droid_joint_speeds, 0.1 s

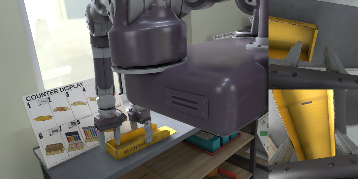R joints -17 81 17 63 0 18 -71, 475 -65 35, 1 0 -100, -100 4 -1, 94. L joints -16 76 21 62 -10 21 23, 483 85 54, 1 6 -100, 4 100 6, 55. Torso joints 849. Base. Camera -239 431 502, 79 -54 -29, -59 -80 -11

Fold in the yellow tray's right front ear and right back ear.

[0.00, 0.01, -0.01, -0.02, 0.00, 0.01, 0.01, 0.00, -0.37, 0.25, -0.16, -0.30, 0.46, 0.17, -0.05, 0.40, 0.001, 0.000, 0.000, 0.00]
